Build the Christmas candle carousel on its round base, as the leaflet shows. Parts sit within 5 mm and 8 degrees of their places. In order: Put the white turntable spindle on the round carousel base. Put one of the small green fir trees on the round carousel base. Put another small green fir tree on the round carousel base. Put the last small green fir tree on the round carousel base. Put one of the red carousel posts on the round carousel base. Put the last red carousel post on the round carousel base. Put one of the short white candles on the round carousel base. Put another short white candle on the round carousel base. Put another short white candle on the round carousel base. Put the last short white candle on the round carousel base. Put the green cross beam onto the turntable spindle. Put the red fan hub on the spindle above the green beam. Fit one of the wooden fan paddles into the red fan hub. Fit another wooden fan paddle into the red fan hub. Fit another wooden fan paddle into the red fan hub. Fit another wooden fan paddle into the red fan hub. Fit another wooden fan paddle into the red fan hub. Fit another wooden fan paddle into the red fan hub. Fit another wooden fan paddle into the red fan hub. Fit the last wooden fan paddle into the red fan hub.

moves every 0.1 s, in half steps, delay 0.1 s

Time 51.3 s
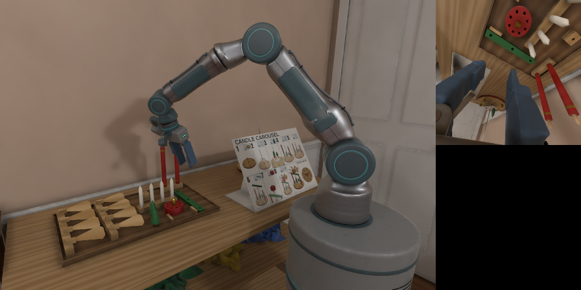C514 R464575485521594528420500561044e532473445

R433500400498486501500
R434512400498486501500
R439532406498486501500
R445554414498488501500
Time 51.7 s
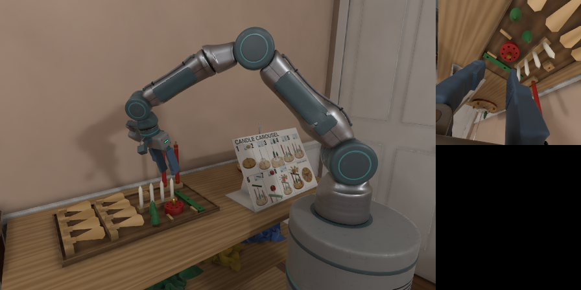C514 R450578465519594530415500552044e524479436

R455578433501490502500
R470598452501492502500
R484598472
R495584487
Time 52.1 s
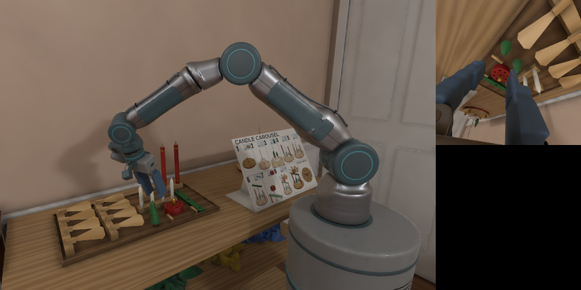C514 R442596455517593531412500548044e514490431

R500554496
R504524498
hold
R502494499498498501500
